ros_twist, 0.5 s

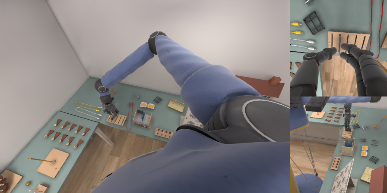R 657 6 99, 7 7 -99, -70 -70 -10, 10, tips 0 -17 177, 15 16 179, -15 16 178. Base. Camera 124 -41 937, 53 -30 -79, -49 -87 0

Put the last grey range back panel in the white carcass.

twist: {linear: {x: 0.000, y: -0.002, z: -0.015}, angular: {x: -0.11, y: 0.11, z: 0.00}}
gripper: {position: 0.010}
thumb: {thumb_x: 0.000, thumb_y: 0.000, thumb_z: 0.000}
index: {index_x: 0.000, index_y: 0.000, index_z: 0.000}
middle: {middle_x: 0.000, middle_y: 0.000, middle_z: 0.000}
cmd_vel: {linear: {x: 0.000, y: 0.000}, angular: {z: 0.000}}
